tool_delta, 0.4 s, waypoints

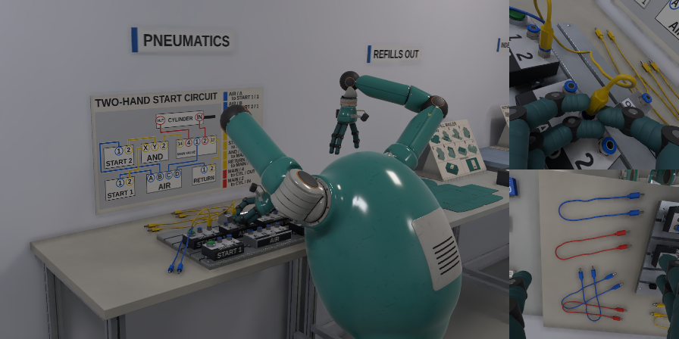R 335 379 1935, 0 100 0, -66 0 -75, 126, tips 0 -75 146, 12 74 147, -12 74 147. L -52 570 1695, -83 51 21, 1 -36 93, 0, tips 0 12 130, 12 -12 132, -12 3 126. Base. Camera 1489, 0 24 97, 100 -2 0

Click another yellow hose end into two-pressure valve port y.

R499500500500500500500 L507504500500500500506t500504500i500496500m500496500
